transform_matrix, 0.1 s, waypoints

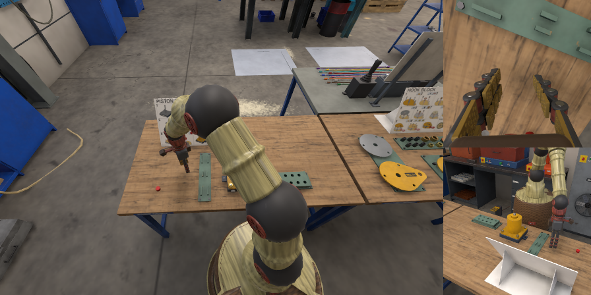R 581 138 923, -1 -1 -100, -100 -3 1, 50. Base. Camera 47 163 1736, 56 -25 -79, -40 -92 0
matrix: 0.032 -0.999 -0.008 0.581 -0.999 -0.032 -0.007 0.138 0.007 0.008 -1.000 0.923; gripper: 0.050
base: 0.000 0.000 0.000

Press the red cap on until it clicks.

matrix: 0.264 -0.965 -0.004 0.572 -0.965 -0.264 -0.002 0.205 0.000 0.005 -1.000 0.920
